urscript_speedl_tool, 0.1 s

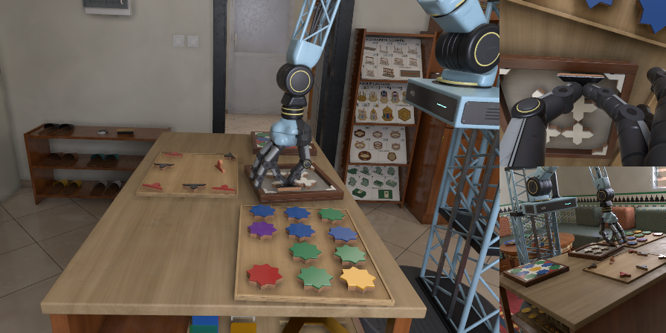R 124 403 1018, 0 100 0, -98 0 -20, 0, tips 0 -12 176, 30 95 176, 0 9 178, -30 95 176. Base. Camera 466, 1 34 94, 100 -4 0

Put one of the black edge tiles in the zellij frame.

speedl(in_tool([-0.004, -0.001, 0.034, 0.00, 0.00, 0.00]), a=5)
rq_move(255)
set_thumb([0.000, -0.030, 0.010])
set_index([0.000, 0.000, 0.000])
set_middle([0.000, 0.040, 0.020])
set_ring([0.000, 0.000, 0.000])
set_base([0.000, 0.000, 0.00])
